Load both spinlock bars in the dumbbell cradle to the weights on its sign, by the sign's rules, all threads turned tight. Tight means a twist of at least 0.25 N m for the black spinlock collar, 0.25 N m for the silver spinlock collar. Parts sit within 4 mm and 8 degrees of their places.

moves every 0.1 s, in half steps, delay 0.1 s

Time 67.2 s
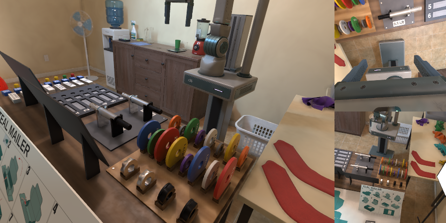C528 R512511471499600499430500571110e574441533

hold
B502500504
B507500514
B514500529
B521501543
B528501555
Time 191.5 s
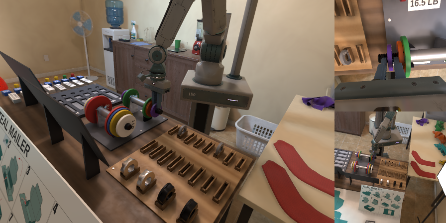C528 R495595443500600500423500563016e535458446

R507464494
R521472485
R540488470500500500508
R561504453
R573516444e548508475
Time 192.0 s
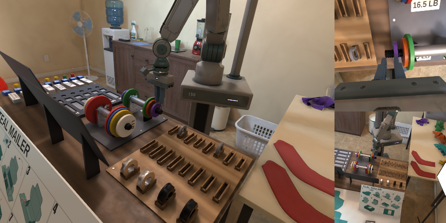C528 R499588440500600500423500563021e544454449

R577524441
R577530441
R571538445
R556544456500500498500
R533546474
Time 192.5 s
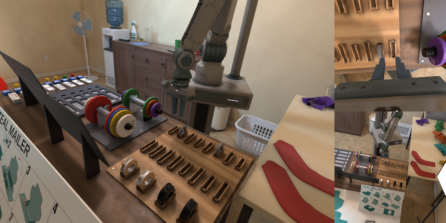C528 R520596425499600500423499563024e555458441

R514536489
R503516497
hold
hold
R500512500
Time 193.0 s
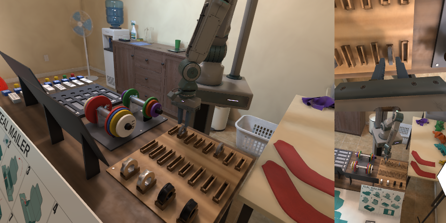C528 R524603421500600500423500563024e553462435

R500522500
R500520500
R500512500
hold
R500502500
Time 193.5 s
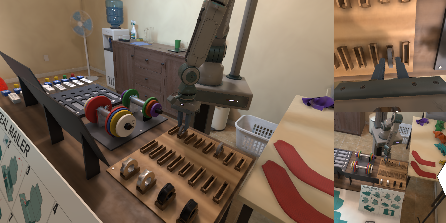C528 R524607421500600500423500563024e549464433

hold
R500500500500500500476
hold
hold
hold
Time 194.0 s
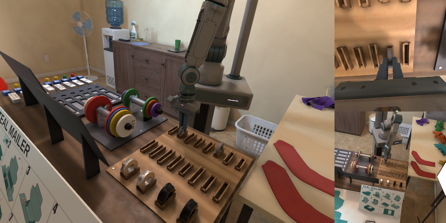C528 R524607421500600500423500563010e549464433

R500486500
R500460500
R497432505
R489410513
R474404522e548452573
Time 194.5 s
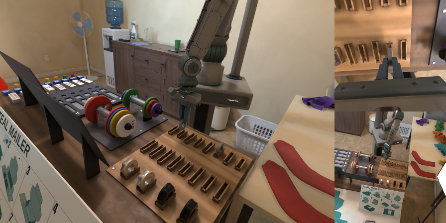C528 R524596422500600500422500563010e555459438

R459410534502500502500e527458572
R445424545e501466567
R432440554
R424456561
R420468563
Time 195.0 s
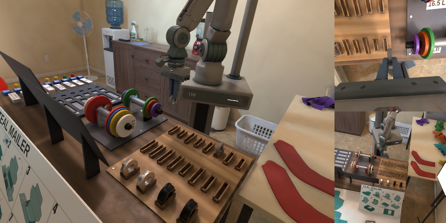C528 R510575433500600500423500563010e559448457

R418476564
R417482566500500500500
R417488566
R419488566
R419488566
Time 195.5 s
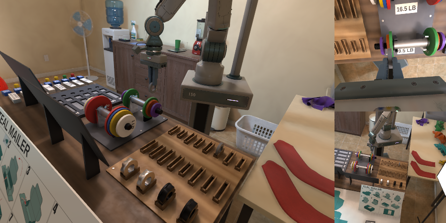C528 R487570450500600500423500563010e548448462

R419488566e450516489
R417490566e445520486
R417492566e441522491
R417500566e431526493
R419514566e423532495
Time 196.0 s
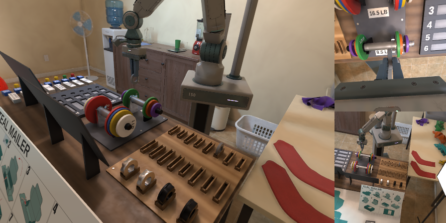C528 R464568468501600501423500563010e533452459

R426534560e415540497
R432554554498500502500e414546499
R446572543
R464588529
R479586515
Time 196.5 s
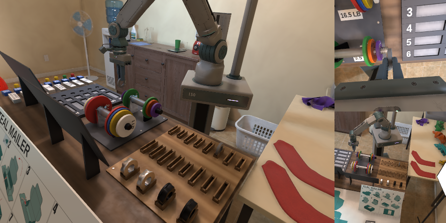C528 R446582483500600500423500563010e510464458

R491572506
R498546500
R502518498
hold
R502498500
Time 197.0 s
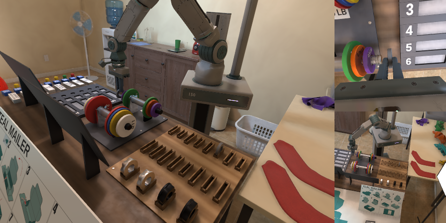C528 R444595484500600500423500563010e499472459

hold
R505498497
R516498488
R521498483
R522500481
R520500481
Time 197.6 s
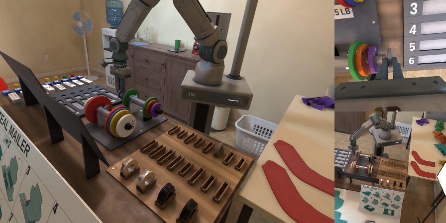C528 R447595482500600500423500563010e501471458

R521498483
R517498486
R514500489
R508500492
hold
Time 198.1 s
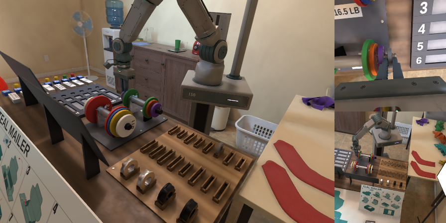C528 R452595478500600500423499563010e505469456

hold
hold
R500500500500500500510
R500498500500500500506
R502494500
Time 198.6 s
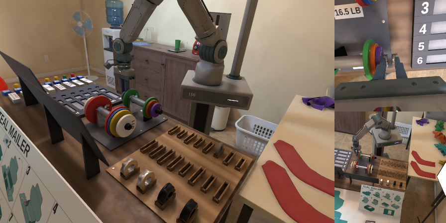C528 R452595477500600500423500563020e505469456

R502474500e517490494
R507452496500500500508
R526440480
R550440460
R566456446
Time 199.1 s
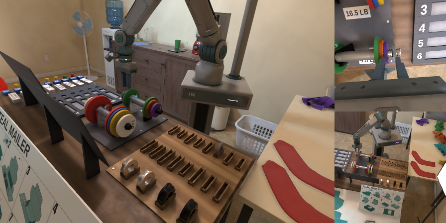C528 R456584474500600500423500563024e512464455

R576478437
R579494435
R581500432e566482485
R581506434
R581510432
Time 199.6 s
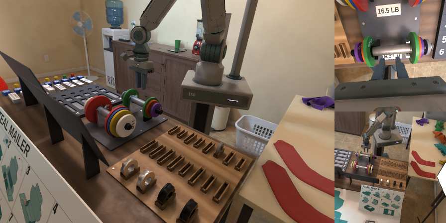C528 R478580457499600500423499563024e533455454

R581512434
R581510434502500498500
R581510432
R581512432
R581512434e554502484
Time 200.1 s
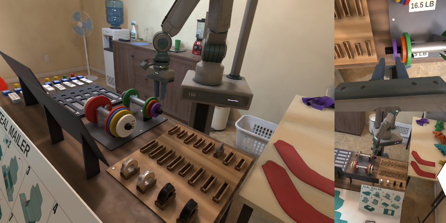C528 R500583439500600501423499563024e548452451

R581512434
R583512434
R581510434
R581510434
R581512432
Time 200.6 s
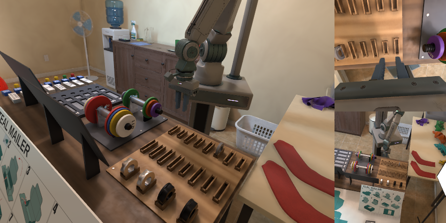C528 R523586422500600501423500563024e562454447

R581512432e559520478
R581514434500500500500
R581518434
R577524435
R574534438
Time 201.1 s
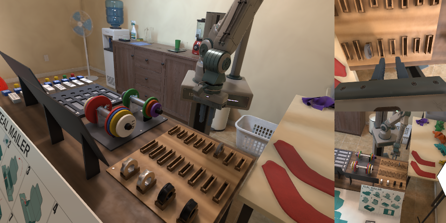C528 R545591403500600501423499563024e578459441

R568544446
R547550463
R522546481
R506528492
hold
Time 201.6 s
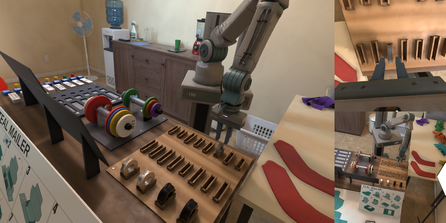C528 R558603393500600501423499563024e587469432

hold
hold
R498510500
R496520501
R498520500e501514485
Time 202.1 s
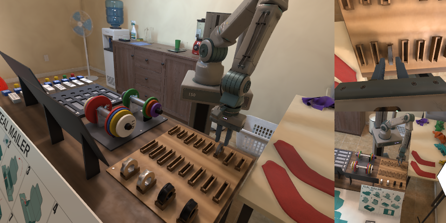C528 R558604393500600500423500563024e586470430

R500512500
R500506500
R498502500
hold
R500500500500500500476
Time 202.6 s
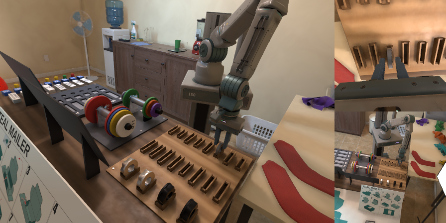C528 R558607393500600500423500563024e586473428

hold
R500500500
hold
R500496500
R500476500
R495456505
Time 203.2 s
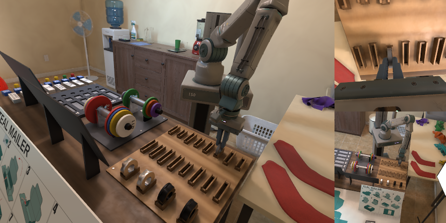C528 R558606393500600500423500563010e586472428

R476448522
R453448537
R432458552
R420468563
R413476567e446472523
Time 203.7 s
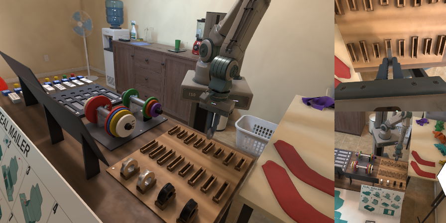C528 R546594402500600500423500563010e581463437

R413482567e445478521
R413486569e443482519
R413488569500500500500e440484518
R413490569e438488514
R413494569e437492512
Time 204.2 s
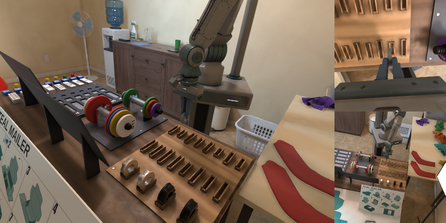C528 R522589421500600500423500563010e564456443

R418504564e436500506
R427514558e436508498
R451526538e446514490
R477532517e459518483
R495522505e479512488
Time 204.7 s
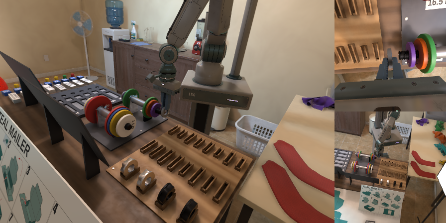C528 R504593435500600501423500563010e547457444

R500506500498500500500e493504497
R500500500
hold
hold
R494498508
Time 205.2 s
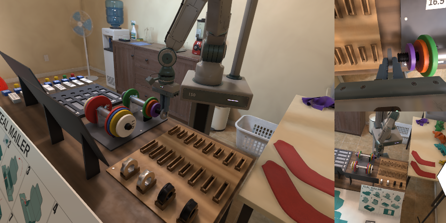C528 R504595435500600500423500563010e544458442

R485498514
R479500517
R479500517
R481498517
R481498517
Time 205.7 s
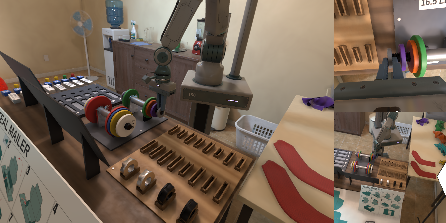C528 R500595439500600500423500563010e541458443

R485500514
R488500509
hold
hold
hold
